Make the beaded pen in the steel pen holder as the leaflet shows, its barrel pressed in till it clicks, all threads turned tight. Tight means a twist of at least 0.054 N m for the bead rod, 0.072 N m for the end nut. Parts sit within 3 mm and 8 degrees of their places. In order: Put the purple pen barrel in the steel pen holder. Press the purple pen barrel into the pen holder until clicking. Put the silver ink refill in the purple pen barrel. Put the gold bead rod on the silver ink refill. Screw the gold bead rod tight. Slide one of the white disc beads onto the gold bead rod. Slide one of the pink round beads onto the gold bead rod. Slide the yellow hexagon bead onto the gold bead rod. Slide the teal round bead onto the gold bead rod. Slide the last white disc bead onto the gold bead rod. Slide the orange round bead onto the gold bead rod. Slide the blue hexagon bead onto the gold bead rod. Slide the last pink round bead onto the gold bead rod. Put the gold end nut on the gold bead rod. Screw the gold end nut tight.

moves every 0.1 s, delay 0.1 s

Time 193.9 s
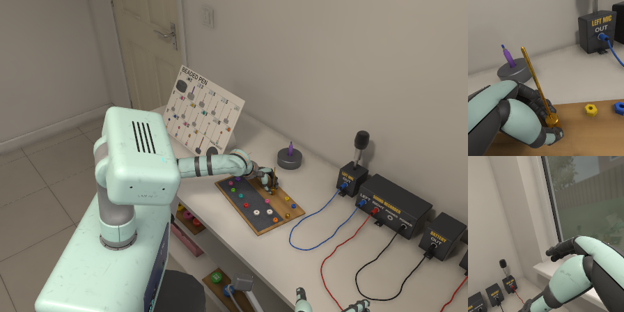C539 R538638330545544578589479460081t513490603i518589604m503590605e448613252 L535740503540588475447500415015t512476605i520448606m505448605e431705487

Lt501500500i500501500m500505500
Lt500496499i500502499m500501499
Lt501492497i499504498m500503498
Lm500502498
Lt500492498i499504499m500503499
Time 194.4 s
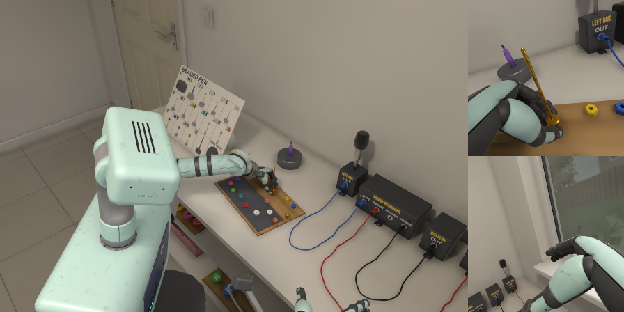C539 R538638330545544578589479460081t513490603i518589604m503590605e448613252 L535740503540588475447500415012t513475604i520450605m505450605e431705487

hold
Li499505499
Lm500504498
Lt501492498
Le503515489
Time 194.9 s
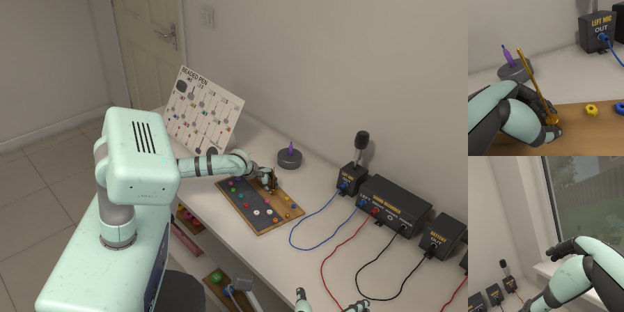C539 R538638330545544578589479460081t513490603i518589604m503590605e448613252 L535739503540588475447500415012t512475604i520450606m506450605e431705487

Lt501491498e507529478
Le510533473
Le513532473
Le511522480
hold
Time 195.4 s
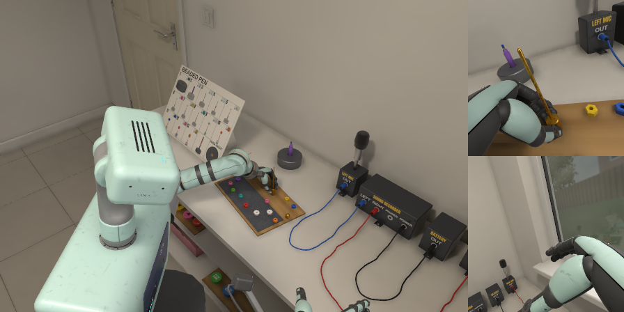C539 R538638330545544578589479460081t513490603i518589604m503590605e448613252 L536740503540588475447500415012t512475605i520450606m506450605e436720475

hold
hold
L499489500
L500479500
L501475502500497500500
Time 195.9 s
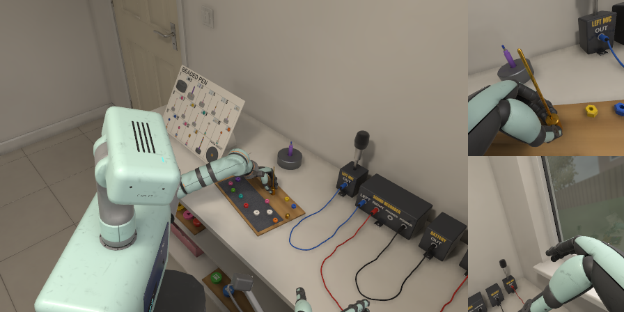C539 R538638330545544578589479460081t513490603i518589604m503590605e448613252 L536737503540588475447500415012t512475605i520450606m506450605e437719476

L504475504500494500500
L508481508501490500500
L512488512500486500500
L514491514500484500500
L515492515500483500500
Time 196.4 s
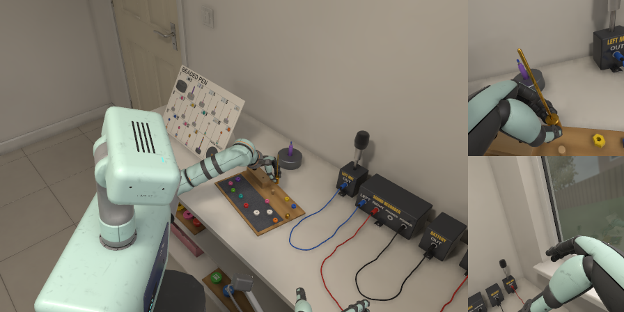C539 R538638330545544578589479460081t513490603i518589604m503590605e448613252 L540727508543588482463500407012t512475605i520450606m506450605e447718479

L514492515500483500500
L514490515501482500500
L513490515501482500500
L512491516501483500500
L510491517501483500500
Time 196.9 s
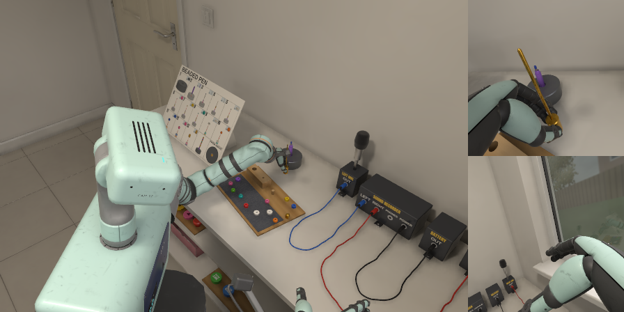C539 R538638330545544578589479460081t513490603i518589604m503590605e448613252 L548724517547588497495500400012t512475605i520450606m506450605e464719478

L508491517500482500500
L507491517500482500500
L506491518501483499500
L504492519501483500500
L503491520500482500500e525488500
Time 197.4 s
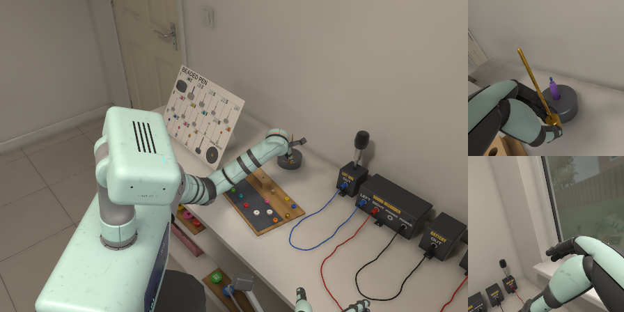C539 R538638330545544578589479460081t513490603i518589604m503590605e448613252 L553720528545588513528500404012t512475605i520450606m506450605e479716476

L502491520500482500500
L500491521501483500500
L500491521501483500500
L500491521501483500500
L500491520501484500500
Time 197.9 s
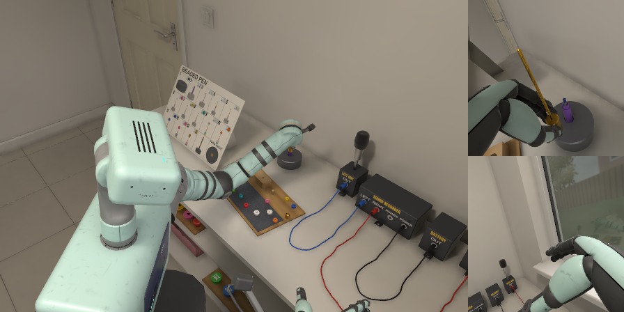C539 R538638330545544578589479460081t513490603i518589604m503590605e448613252 L554716540538588527558500419012t512475605i520450606m506450605e492707477

L499492518500485500500
L499493513500488500500
L499494508501492500500
L498496504
hold
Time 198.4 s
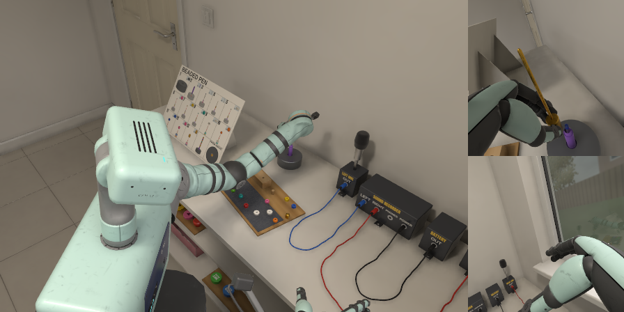C539 R538638330545544578589479460081t513490603i518589604m503590605e448613252 L554713548531588535574500433012t512475605i520450606m506450605e499700478

L499498499500500499500
hold
L500498500
L504498503t502491497i499505498m499503499
L508498506
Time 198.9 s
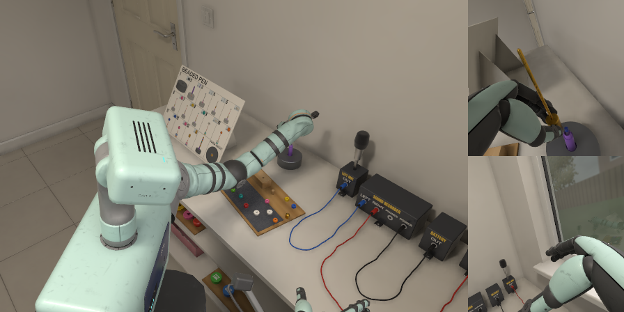C539 R538638330545544578589479460081t513490603i518589604m503590605e448613252 L554713549531588535575500433012t512475605i520450606m506450605e500698478

L505502505
L501507502500500500500
L499509500
L499509499
L499509499
